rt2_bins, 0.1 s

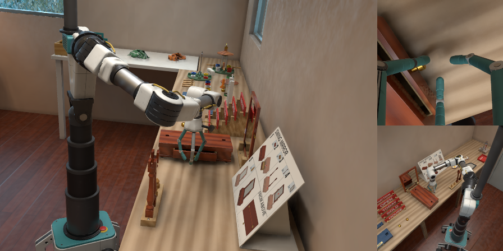R 412 -319 42, -1 -3 -100, -99 -11 1, 40, tips 0 -27 200, 23 13 199, -23 13 199. Base. Camera -259 -1526 784, 43 81 -39, 90 -43 9

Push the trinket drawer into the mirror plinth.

0 129 131 128 128 128 128 193 128 127 128 128 128 128 128 128 128 128 128 128
